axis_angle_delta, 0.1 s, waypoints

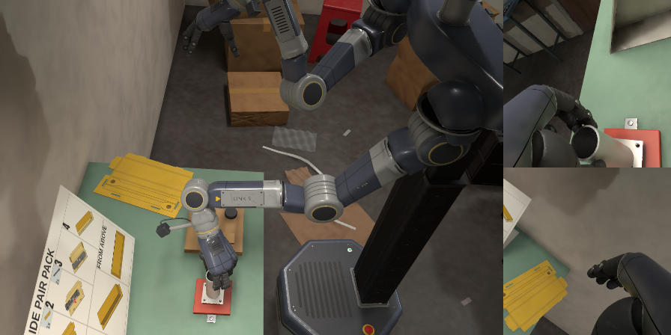R 542 -116 519, 0 0 -100, 100 0 0, 96, tips 15 -12 123, 21 106 124, 4 106 125, -13 107 122, -28 104 102. L 538 289 120, 0 0 -100, 48 -88 0, 31, tips 15 -23 124, 24 -70 126, 6 -69 125, -10 -40 65, -21 -39 59. Base. Camera 546 842 1173, -9 -66 -75, -100 6 7

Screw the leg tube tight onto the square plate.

right position: 0.0 0.0 0.0; rotation: 0.34 -0.94 -0.02 0.1
left rotation: 0.00 -0.02 -1.00 17.2; gripper: 1.5; thumb: 0.2 -2.6 -0.8; index: -0.2 1.5 -0.4; middle: 0.0 1.0 -0.4; ring: 0.0 0.0 -0.3; little: 0.1 0.0 -0.2
base: -0.1 0.0 0.0
